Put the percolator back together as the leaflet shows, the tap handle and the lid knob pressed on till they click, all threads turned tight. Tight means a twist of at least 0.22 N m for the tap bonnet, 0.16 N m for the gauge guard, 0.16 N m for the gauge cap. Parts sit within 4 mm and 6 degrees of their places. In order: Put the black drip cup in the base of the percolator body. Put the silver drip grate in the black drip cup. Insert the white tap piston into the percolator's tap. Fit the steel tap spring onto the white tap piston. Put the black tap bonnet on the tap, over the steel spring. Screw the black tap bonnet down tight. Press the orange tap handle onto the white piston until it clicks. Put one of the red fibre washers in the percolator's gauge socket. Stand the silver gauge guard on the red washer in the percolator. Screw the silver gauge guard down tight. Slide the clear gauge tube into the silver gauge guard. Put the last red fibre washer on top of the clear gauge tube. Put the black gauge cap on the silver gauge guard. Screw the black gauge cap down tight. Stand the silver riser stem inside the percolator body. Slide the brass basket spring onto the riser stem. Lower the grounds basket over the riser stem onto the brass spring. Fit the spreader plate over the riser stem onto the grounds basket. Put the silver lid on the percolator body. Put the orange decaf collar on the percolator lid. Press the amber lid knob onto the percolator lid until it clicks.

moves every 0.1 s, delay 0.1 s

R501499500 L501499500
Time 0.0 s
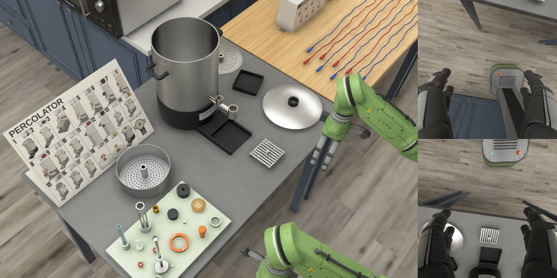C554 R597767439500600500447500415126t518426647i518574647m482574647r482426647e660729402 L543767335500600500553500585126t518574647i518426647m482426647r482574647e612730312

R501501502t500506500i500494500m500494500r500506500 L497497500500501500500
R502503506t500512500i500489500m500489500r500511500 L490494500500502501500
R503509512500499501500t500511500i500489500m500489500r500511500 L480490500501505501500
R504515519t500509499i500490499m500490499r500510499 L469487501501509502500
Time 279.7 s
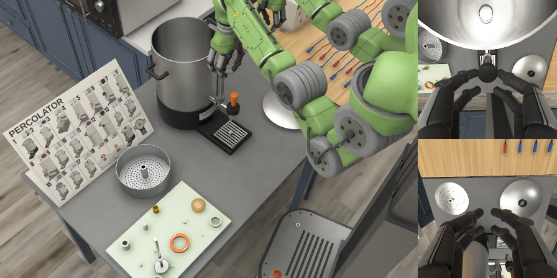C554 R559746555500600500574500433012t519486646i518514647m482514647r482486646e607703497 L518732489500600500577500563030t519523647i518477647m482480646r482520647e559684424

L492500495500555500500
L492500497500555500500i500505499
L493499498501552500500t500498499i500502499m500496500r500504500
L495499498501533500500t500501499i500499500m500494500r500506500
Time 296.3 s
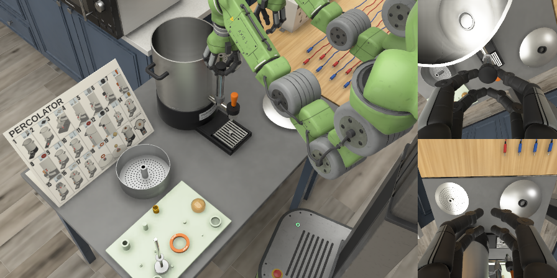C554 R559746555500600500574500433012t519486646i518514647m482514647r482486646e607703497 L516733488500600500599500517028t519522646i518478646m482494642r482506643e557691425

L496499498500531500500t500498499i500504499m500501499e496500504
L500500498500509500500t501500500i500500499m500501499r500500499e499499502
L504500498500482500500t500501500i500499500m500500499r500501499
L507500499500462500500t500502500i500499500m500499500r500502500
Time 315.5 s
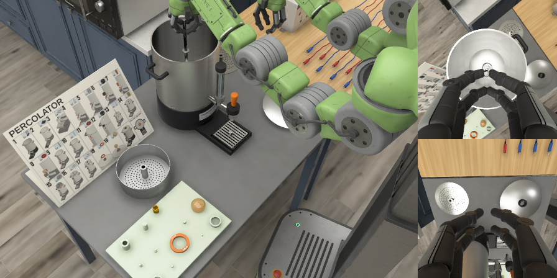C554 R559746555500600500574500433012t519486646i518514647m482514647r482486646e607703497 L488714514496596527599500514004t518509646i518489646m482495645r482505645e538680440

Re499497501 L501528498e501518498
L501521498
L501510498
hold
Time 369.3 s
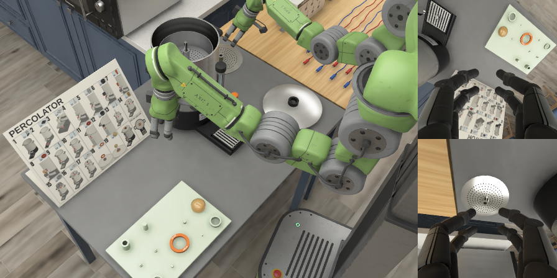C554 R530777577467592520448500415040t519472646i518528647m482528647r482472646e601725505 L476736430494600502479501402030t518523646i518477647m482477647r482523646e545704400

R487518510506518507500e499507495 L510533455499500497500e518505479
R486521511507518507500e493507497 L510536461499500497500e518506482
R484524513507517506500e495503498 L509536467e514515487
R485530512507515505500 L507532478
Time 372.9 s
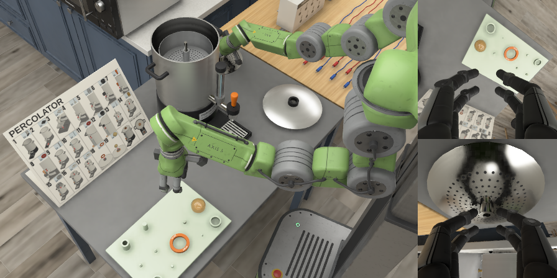C554 R518806587468581549416500446031t519476646i518524647m482524647r482476646e590724508 L482761406500600500479500402030t518523646i518477647m482477647r482523646e556714389

Rt500504500i500495500m500495500r500504500
Rt500504500i500495500m500495500r500504500
Rt500499500i500495500m500495500r500504500
Ri500499500m500495500r500504500
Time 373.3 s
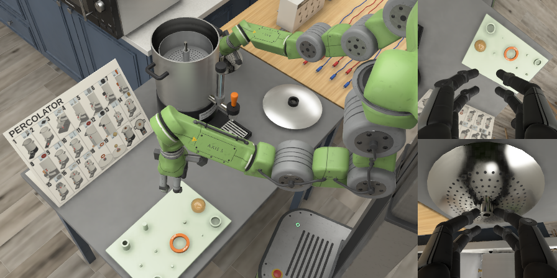C554 R518806587468581549416500446022t519480646i518519647m482518647r482480646e590724508 L482761406500600500479500402030t518523646i518477647m482477647r482523646e556714389

Rm500495500r500504500
Rm500495500r500504500
Rm500495500r500504500
Rm500495500r500504500
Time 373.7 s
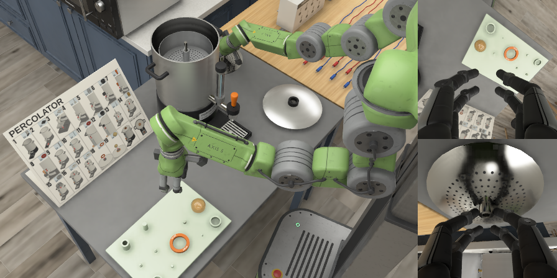C554 R518806587468581549416500446024t519479646i518518647m482512647r482485646e590724508 L482761406500600500479500402030t518523646i518477647m482477647r482523646e556714389

Rm500495500r500504500
Rm500495499r500504500
Rr500504500
Rm500498500r500504500
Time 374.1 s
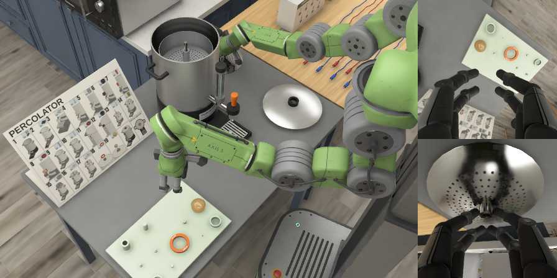C554 R518806587468581549416500446024t519479646i518518647m482506647r482489646e590724508 L482761406500600500479500402030t518523646i518477647m482477647r482523646e556714389

Rr500505500
Ri500498499m500499500r500503500
Rt500505498i500490496m500492496r500507496
Rt500510497i500483494m500485492r500514493
Rt500514495i500479491m500480489r500519489
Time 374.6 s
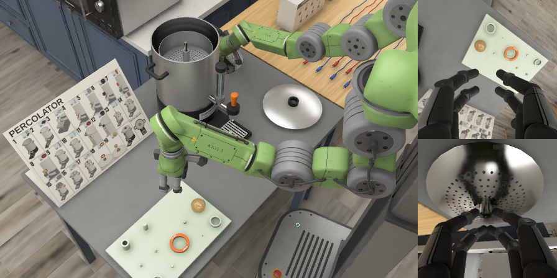C554 R518806587468581549416500446021t519480646i518516646m482505646r482493646e590724508 L482761406500600500479500402030t518523646i518477647m482477647r482523646e556714389

Ri500481492r500518490
hold
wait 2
R501498499
R501497498
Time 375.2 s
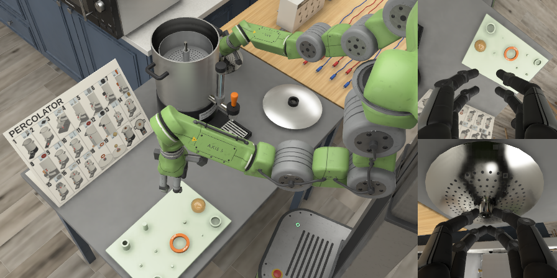C554 R518806587468581549416500446019t519480646i518515646m482504646r482494646e590724508 L482761406500600500479500402030t518523646i518477647m482477647r482523646e556714389

hold
hold
hold
R501488499
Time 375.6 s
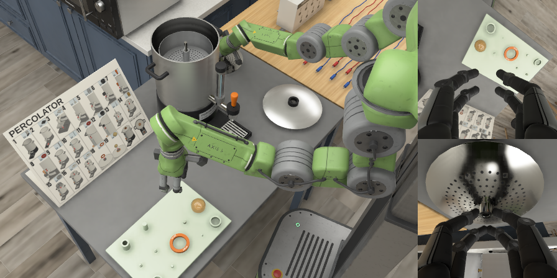C554 R518806587468581549416500446019t519480646i518515646m482504646r482494646e590724508 L482761406500600500479500402030t518523646i518477647m482477647r482523646e556714389

R502477499
R502463500
R504453501
R504444502
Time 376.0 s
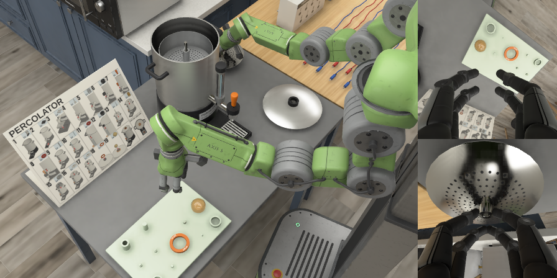C554 R519796587468581549416500446019t519480646i518515646m482504646r482494646e593725505 L482761406500600500479500402030t518523646i518477647m482477647r482523646e556714389

R505442502
R505441501
R504440500
R501440497500501500500
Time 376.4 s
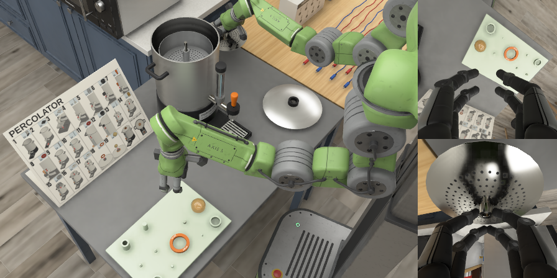C554 R521772588468581550416500446019t519480646i518515646m482504646r482494646e596724503 L482761406500600500479500402030t518523646i518477647m482477647r482523646e556714389

R498440494
R495440490
R492442487499501500500
R489443483
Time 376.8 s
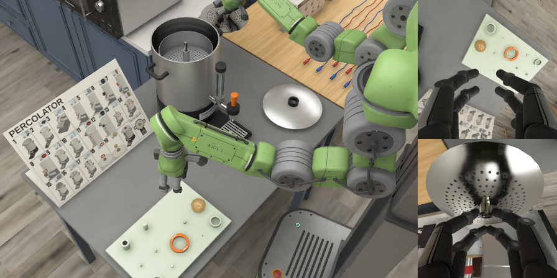C554 R519749585468580550416499446019t519480646i518515646m482504646r482494646e595719503 L482761406500600500479500402030t518523646i518477647m482477647r482523646e556714389

R487445480500502499500
R484447475
R481451471500502500500
R478457464
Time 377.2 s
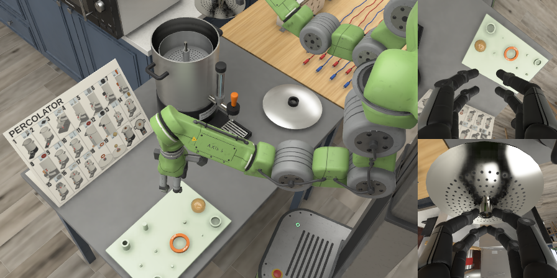C554 R514727577469581550414500448019t519480646i518515646m482504646r482494646e589710502 L482761406500600500479500402030t518523646i518477647m482477647r482523646e556714389

R477466458500502500500
R476476453500502499500
R475486449
R475495446499502500500
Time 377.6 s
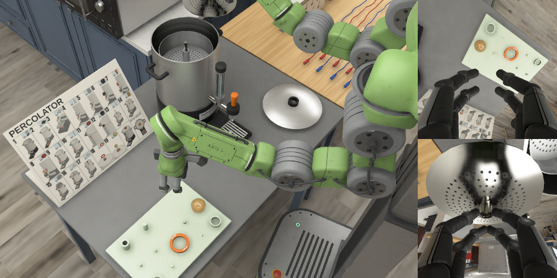C554 R504715560471581551413500450019t519480646i518515646m482504646r482494646e582704497 L482761406500600500479500402030t518523646i518477647m482477647r482523646e556714389

R476498446
R477499446500501500500
R478500447
R479502450
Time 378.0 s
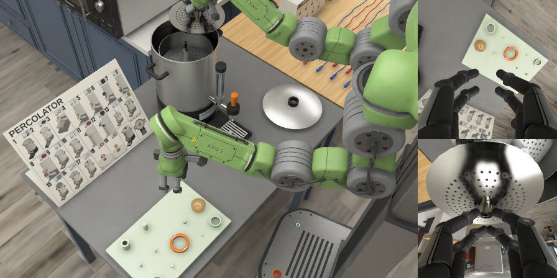C554 R494714538472581552412500452019t519480646i518515646m482504646r482494646e577702487 L482761406500600500479500402030t518523646i518477647m482477647r482523646e556714389

R482504455499501500500
R487507467
R492512479
R497514491
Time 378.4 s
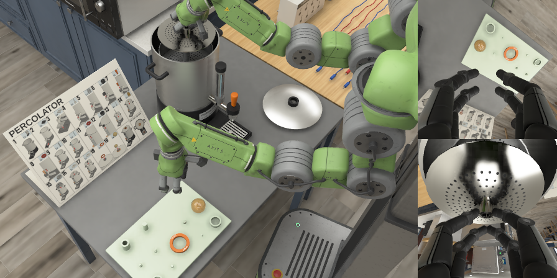C554 R486717521472581552412500453019t519480646i518515646m482504646r482494646e572701479 L482761406500600500479500402030t518523646i518477647m482477647r482523646e556714389

R501515498
R503509500
R503503500
hold
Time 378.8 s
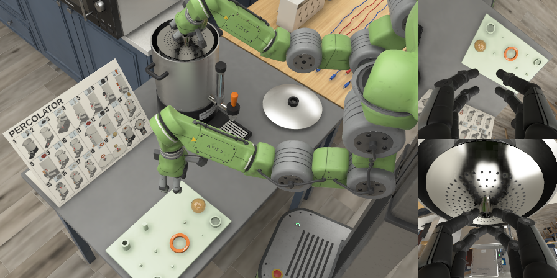C554 R486722520472581552412500453019t519480646i518515646m482504646r482494646e573704477 L482761406500600500479500402030t518523646i518477647m482477647r482523646e556714389

R501499500
hold
hold
hold
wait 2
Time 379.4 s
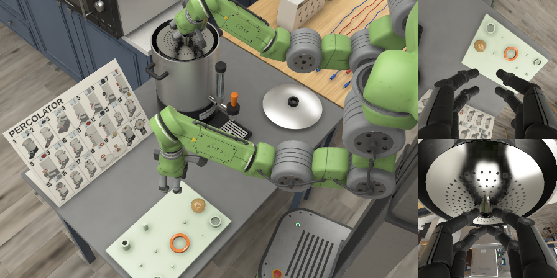C554 R486722520472581552412500453019t519480646i518515646m482504646r482494646e573704477 L482761406500600500479500402030t518523646i518477647m482477647r482523646e556714389

hold
R503499501
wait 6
R501500500
R501502500
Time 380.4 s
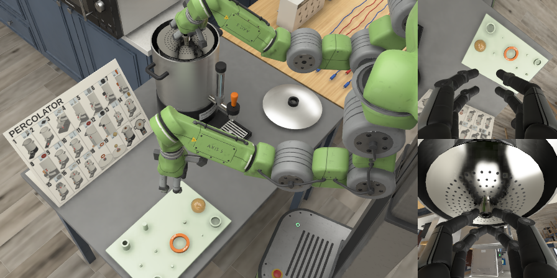C554 R486722520472581552412500453019t519480646i518515646m482504646r482494646e573704478 L482761406500600500479500402030t518523646i518477647m482477647r482523646e556714389

R501504500501500500500
R501504500
R502505500500500500500
R502505500
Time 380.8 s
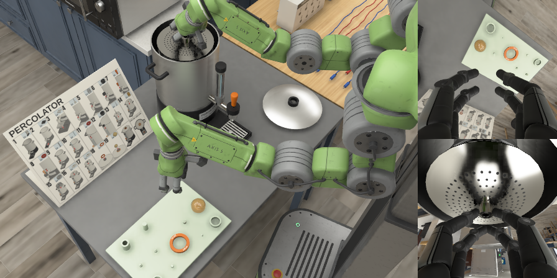C554 R486724520472581552412500453019t519480646i518515646m482504646r482494646e573705477 L482761406500600500479500402030t518523646i518477647m482477647r482523646e556714389

R502505500
R502505500
R502505500
R502505500t500514495i500482493
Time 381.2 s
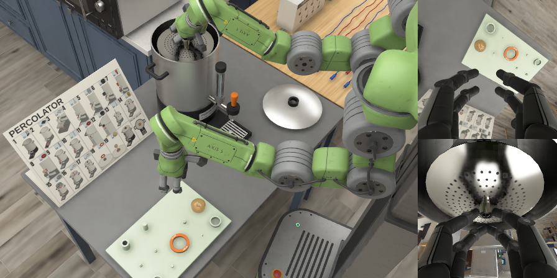C554 R486726520472581552412500453019t519480646i518515646m482504646r482494646e574707477 L482761406500600500479500402030t518523646i518477647m482477647r482523646e556714389

R502505500
R502505500
R501505500
R501504500
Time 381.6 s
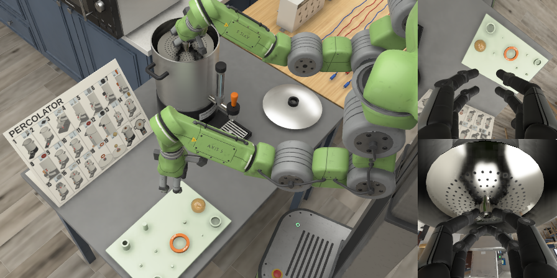C554 R486729520472581552412500453019t519481646i518516646m482504646r482494646e574708477 L482761406500600500479500402030t518523646i518477647m482477647r482523646e556714389

R502504500
R502502500
hold
hold
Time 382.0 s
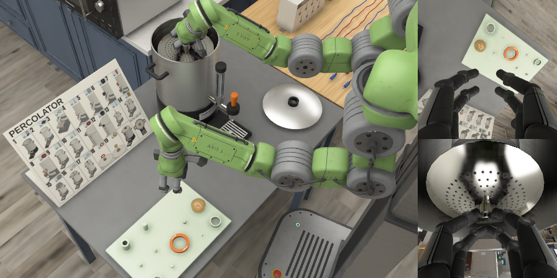C554 R486731520472581552412500453019t519481646i518516646m482504646r482494646e575709477 L482761406500600500479500402030t518523646i518477647m482477647r482523646e556714389

Rt500512496i500482493m500482491r500517492
R502499500t500506498i500491497m500491496r500508496
Rt500500499i500500501m500500501r500501500
Rt500499500i500501500m500501500r500499500
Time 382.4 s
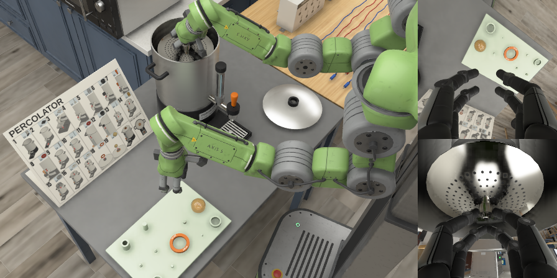C554 R486731520472581552412500453020t519480646i518516647m482504646r482493646e575709477 L482761406500600500479500402030t518523646i518477647m482477647r482523646e556714389

Rt500499500i500502500m500502500r500499500
Rt500498500i500502499m500502499r500498499
Rt500497499i500503499m500503499r500497499
Rt500492500i500507500m500513500r500487500
Rt500494501i500506500m500517501r500485501
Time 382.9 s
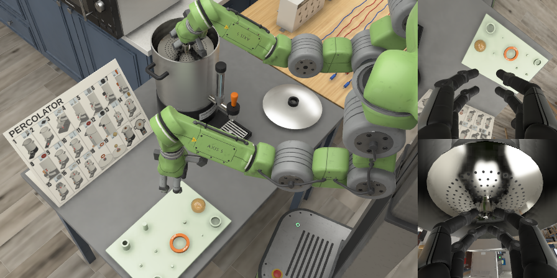C554 R486731520472581552412500453027t519476646i518520646m482508646r482490645e575709477 L482761406500600500479500402030t518523646i518477647m482477647r482523646e556714389

Rt500497501
Rt500502500m500508500
Rt500504500r500497500
Rt500503500
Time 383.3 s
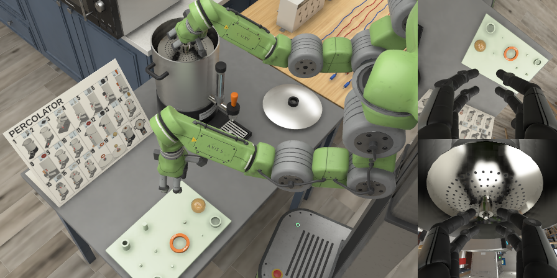C554 R486731520472581552412500453036t519473646i518525646m482524647r482476647e575709477 L482761406500600500479500402030t518523646i518477647m482477647r482523646e556714389

Rm500501500
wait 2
R501494500 L504499503500499500500
R501486500 L509499506t500501500m500499500r500501500
R503480501 L517503512500498500500t500506500i500494500m500493500r500506500
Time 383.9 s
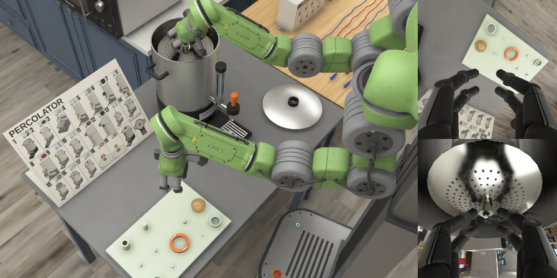C554 R486730520472581552412500453034t519475647i518525646m482525646r482475646e575709477 L483761407500600500480500402030t518523646i518477647m482477647r482523646e556714389

R506479502 L525508518500497500500t500512500i500488500m500488500r500512500
R515481505499500499500 L533513524500496500500
R525483510497500498500 L538516529500495500500
R536485515494500497500 L540519531500494500500
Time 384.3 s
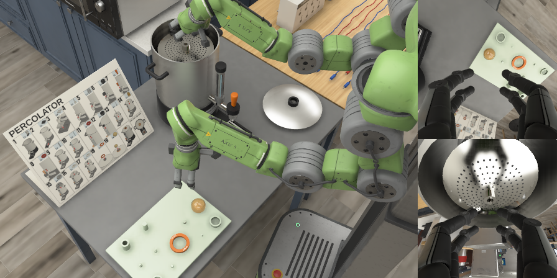C554 R489722521473581551412500453034t519475647i518525646m482525646r482475646e574706478 L493765415499600500484500401052t518534647i518467647m482467647r482533646e564716389

R545487519492500496500e521493513 L541519532500492500500e514505500
R550491520490500494500 L541519531501491500500
R551495520488501493500 L541520531501491500500
R551503518485501492500 L542522530501491499500
